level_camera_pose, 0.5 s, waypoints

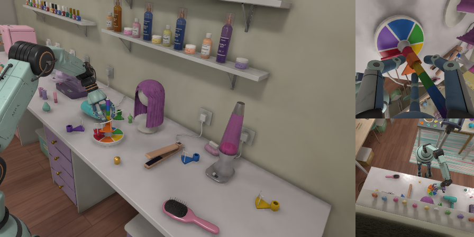R -295 577 1030, 47 86 -18, 80 -50 -33, 45, tips 0 -31 146, 26 16 147, -26 16 147. Base. Camera 693, 6 46 89, 99 -12 0
R426644507547586482580450467045t500500500i500500500m500500500 B500500500

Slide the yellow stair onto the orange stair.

R418622510559579483575438476046m499501499
